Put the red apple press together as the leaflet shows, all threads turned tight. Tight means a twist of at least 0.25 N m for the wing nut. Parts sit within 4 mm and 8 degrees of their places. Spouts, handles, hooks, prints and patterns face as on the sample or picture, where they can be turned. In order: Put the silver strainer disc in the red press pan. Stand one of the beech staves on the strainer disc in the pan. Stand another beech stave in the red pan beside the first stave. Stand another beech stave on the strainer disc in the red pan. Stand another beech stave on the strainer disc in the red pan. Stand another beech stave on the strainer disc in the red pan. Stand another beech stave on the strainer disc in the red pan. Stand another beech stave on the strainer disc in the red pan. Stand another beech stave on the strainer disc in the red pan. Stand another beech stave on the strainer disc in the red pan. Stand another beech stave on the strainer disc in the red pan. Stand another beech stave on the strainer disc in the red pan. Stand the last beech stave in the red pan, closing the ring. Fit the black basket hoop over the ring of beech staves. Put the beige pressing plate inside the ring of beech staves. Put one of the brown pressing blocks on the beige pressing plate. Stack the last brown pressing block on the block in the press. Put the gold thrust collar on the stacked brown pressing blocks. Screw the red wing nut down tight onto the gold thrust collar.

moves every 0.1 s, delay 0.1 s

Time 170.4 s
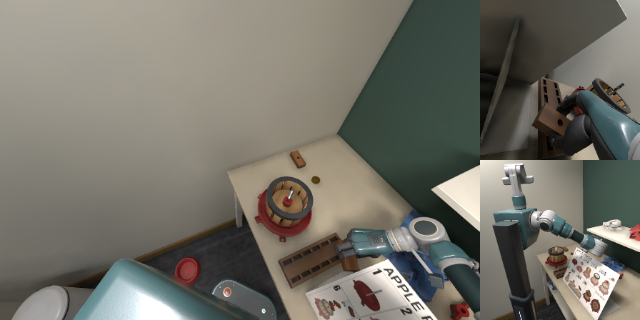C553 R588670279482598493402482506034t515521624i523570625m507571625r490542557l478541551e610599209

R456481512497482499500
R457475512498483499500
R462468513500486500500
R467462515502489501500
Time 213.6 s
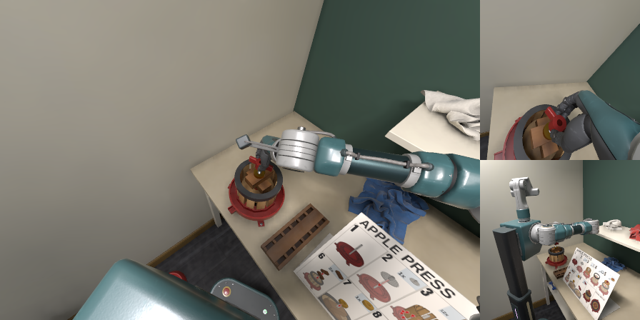C553 R516616332478598501509501600022t516529623i524565625m506567625r490542556l478542551e601559274

R498501499501498498500
R498502499501497497500
R498503499502497497500
R498503499502497498500
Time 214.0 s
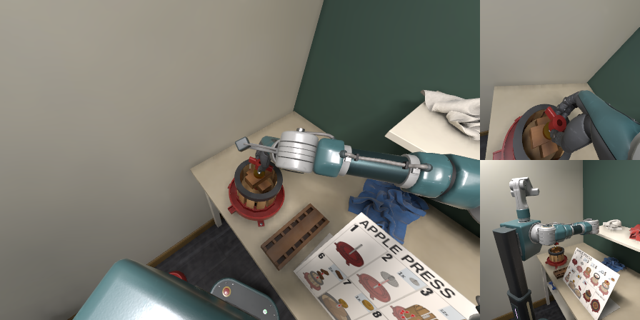C553 R516616331481598502506500600022t516529623i524565625m506567625r490542556l478542551e601559274

R498504499501497498500
R499504500
R498505499
R498503499500504500500
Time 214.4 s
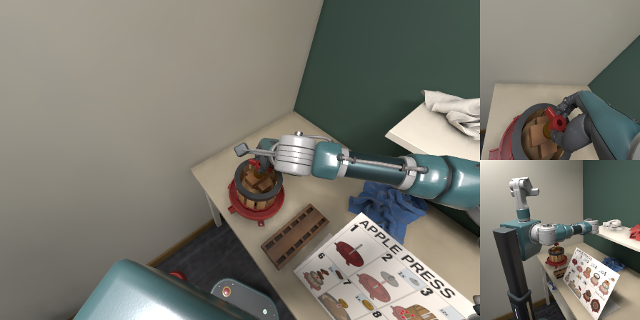C553 R516618331483598502503498600022t516529623i524565625m506567625r490542556l478542551e601560274

R499500499500509500500
R499500499500514500500
R499500499500517500500
R498500499500520500500e485504513
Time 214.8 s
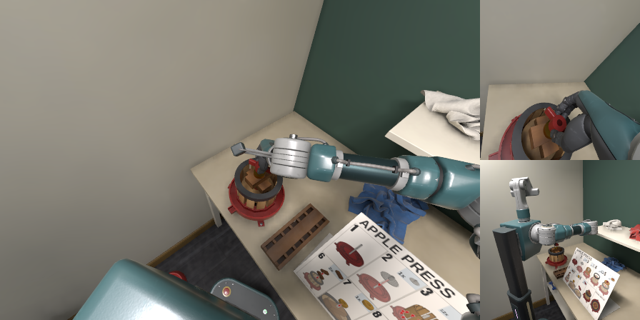C553 R516619331483598504514498599022t515529623i524565625m506567625r490542556l478542551e599562276

R498500499500521499500
R498500499500521499500
R498500499500520500500
R499500499500521500500
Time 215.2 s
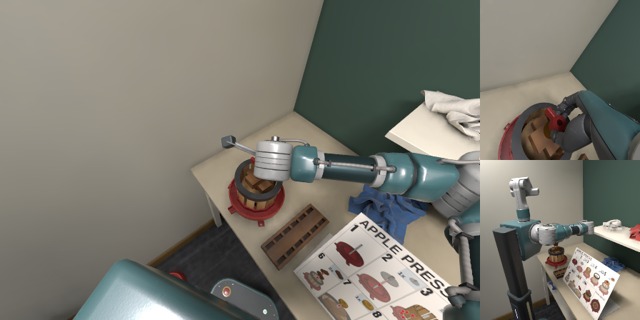C553 R516619332485599509541498591022t515529623i524565625m506567625r490542556l478542551e593564281

R499500499500521500500t502524492i497488496m500486494r500501500e480504513
R498500499500520499500
R498500499500519499500
R499500499499516500500
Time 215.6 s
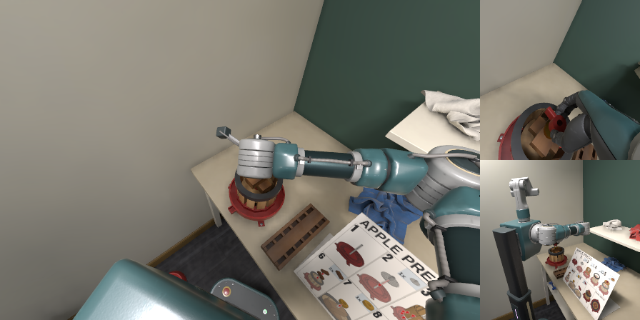C553 R517619332489599513568498573022t515528624i524565625m506567625r490543556l478542551e584567287

R499500499500512500500e488498507
R499498499500507500500e492489506
R499497499
R499497499e500493501
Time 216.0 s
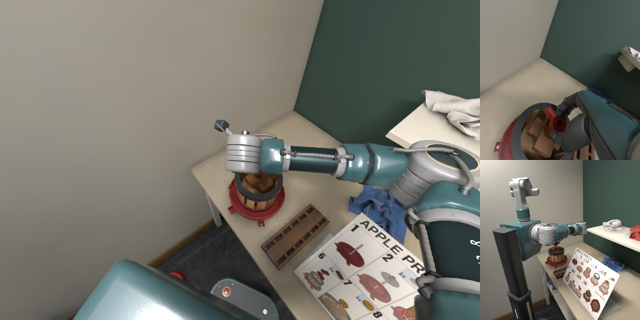C553 R517619332491599514578498562022t515528624i523565625m506567624r490543556l478542551e581566289

hold
hold
R500497500t501519494i499491497m500490496
R500497501t500506499i500497500m500496499
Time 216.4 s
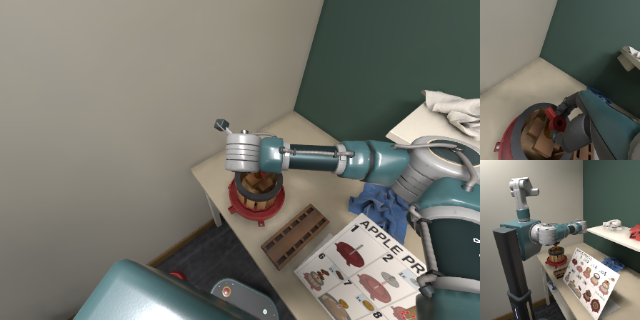C553 R517619332491599514578499562022t515528624i523565625m506567624r490543556l478542551e581564289

R499497501499500499500t500499500i500501500m500501500e498493502
R498497502497500498500t500499500i500502500e495489504
R496498504496500497500t500499500i500503500m500502500e491488506
R496500506496500497500t501499500i500503500m500503500e490489506
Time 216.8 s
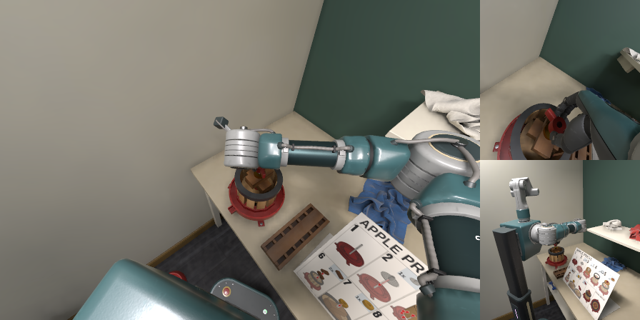C553 R516618333493599510578499562027t514525624i524566625m506568625r490543556l478542551e579561291

R497501511496500497500t501495499i500506500m500506500r500499501l500499501e489491506
R499500516496500498500t501488499i500512500m500511500r500500503l500500503
R505500522494500497500t500482500i500516501m500516501r500499504l500499504
R512500525493500496500t500482501i500518501m500518501r500498507l501498506
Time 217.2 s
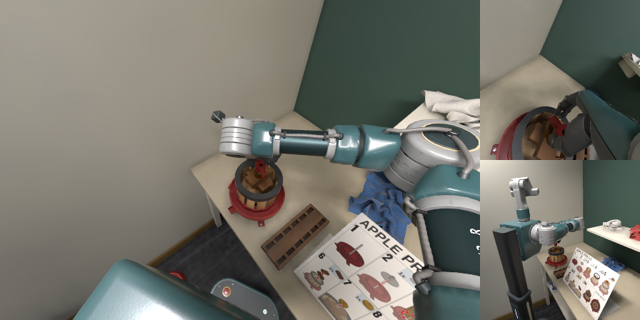C553 R517618339497600504578500562049t515514624i524578625m506579625r490542559l478542553e576558293

R520500522t500489500i500512500m500511500
R527500513t500496500r500499504l500499502
R531500500r500500502l500500502e524496488
R529500488r500500502e526495486
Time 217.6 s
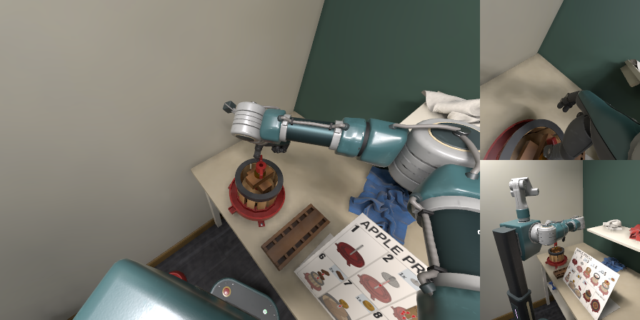C553 R527619345499600500578501562074t517501624i524590625m506590625r490540564l478540558e581557290

R521500478
R511500472t497503500
R496500471t496502500l501499501
R484501474t496500500
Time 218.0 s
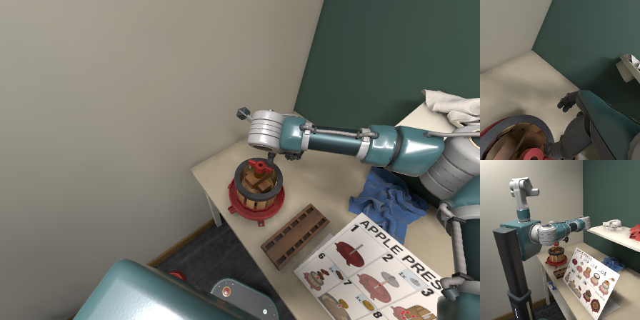C553 R533618337499600500579501562070t517505624i524590625m506590625r490540566l478540559e587556286

R473501482t496498500e483488512
R468501493e475486516
R469500506t499496500
R474501516t501496500
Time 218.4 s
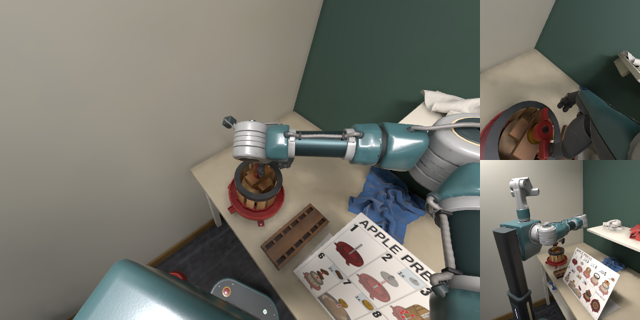C553 R522619332499600500578501562070t511505625i524590625m506590625r490540566l479539560e579554291

R484500525t503497500
R494500529500500500500
R507500527t505499500
R517500523e506496498
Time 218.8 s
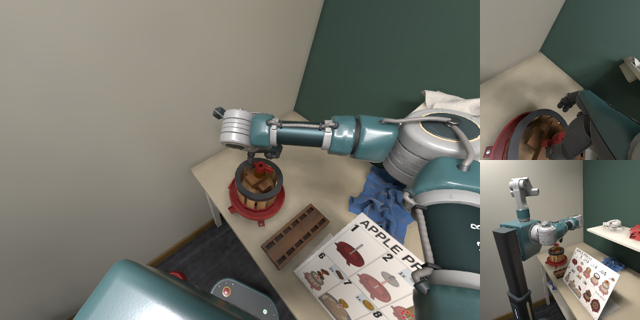C553 R518619341499600499578501562074t512501624i524590625m506590625r490540566l479539560e574554294

R526500513t504502500
R530500502
R528500489t501505500
R522500480t499505500
